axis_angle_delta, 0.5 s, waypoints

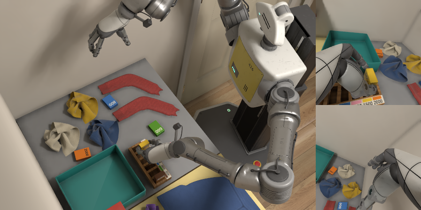R 677 -80 484, 0 0 -100, 100 0 0, 104, tips 9 -10 133, 25 112 135, 7 113 135, -11 113 131. L 626 150 117, 17 -69 -70, -96 -28 3, 24, tips 14 -22 134, 16 -74 136, 7 -49 68, -11 -47 60. Base. Camera 873 760 1504, -22 -47 -85, -94 34 6

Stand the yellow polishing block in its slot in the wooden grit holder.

right position: 0.0 0.0 0.0; rotation: 0.96 0.28 0.00 0.1
left position: 0.6 0.1 -2.4; rotation: -0.48 -0.69 -0.55 3.7; gripper: 0.9; thumb: 0.0 -0.6 -0.1; index: 0.1 0.6 -0.1; middle: 0.0 0.0 0.0; ring: 0.0 0.0 0.0
base: 0.0 0.0 0.0
